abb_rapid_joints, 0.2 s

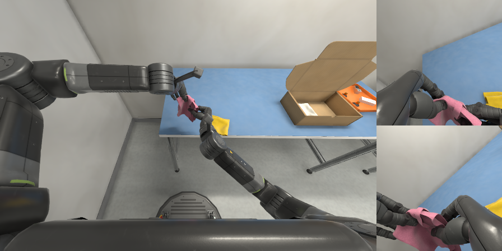R joints 17 18 -46 120 -31 -59 132, 489 -18 958, 67 70 -25, 72 -69 0, 0, tips 16 38 126, 22 52 126, 5 52 127, -13 47 121, -28 49 110. L joints 100 29 -100 110 51 -68 103, 510 16 1006, 10 -28 -95, -99 -10 -8, 0, tips 17 -40 125, 23 -53 127, 8 -51 126, -12 -47 122, -28 -48 109. Torso joints 300. Base. Head 0 52. Camera 84 0 1381, 59 0 -81, 0 -100 0
T_ROB_R: MoveAbsJ [17.3,18.4,-46.2,120.4,-31.1,-59.4,132.1], vmax, fine, tool0;
T_ROB_R: g_MoveTo 0.0;
T_ROB_R: Set_thumb [16.1,38.5,125.7];
T_ROB_R: Set_index [21.6,52.1,126.2];
T_ROB_R: Set_middle [4.7,52.0,126.6];
T_ROB_R: Set_ring [-12.9,47.4,121.2];
T_ROB_R: Set_little [-28.1,48.5,109.6];
T_ROB_L: MoveAbsJ [100.3,29.2,-99.6,110.2,51.2,-68.3,102.5], vmax, fine, tool0;
T_ROB_L: g_MoveTo 0.0;
T_ROB_L: Set_thumb [16.8,-40.5,125.2];
T_ROB_L: Set_index [22.6,-53.4,126.6];
T_ROB_L: Set_middle [8.2,-51.4,126.0];
T_ROB_L: Set_ring [-12.5,-46.8,122.1];
T_ROB_L: Set_little [-27.9,-48.4,109.2];
Set_torso [299.7];
Set_base [0.0,0.0,0.0];
Set_head [0.0,51.6];

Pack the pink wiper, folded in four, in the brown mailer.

T_ROB_R: MoveAbsJ [21.5,20.5,-46.4,123.0,-21.4,-65.3,124.7], vmax, fine, tool0;
T_ROB_R: Set_thumb [21.3,84.5,98.7];
T_ROB_R: Set_index [18.4,24.4,112.1];
T_ROB_R: Set_middle [4.8,37.6,118.5];
T_ROB_R: Set_ring [-12.8,47.2,121.1];
T_ROB_R: Set_little [-28.0,48.5,109.6];
T_ROB_L: MoveAbsJ [99.1,30.7,-97.6,109.2,54.7,-66.7,103.7], vmax, fine, tool0;
T_ROB_L: Set_thumb [20.9,-84.3,97.9];
T_ROB_L: Set_index [17.9,-24.9,112.4];
T_ROB_L: Set_middle [4.6,-37.5,118.5];
T_ROB_L: Set_ring [-12.5,-46.7,122.0];
T_ROB_L: Set_little [-27.7,-49.2,109.2];
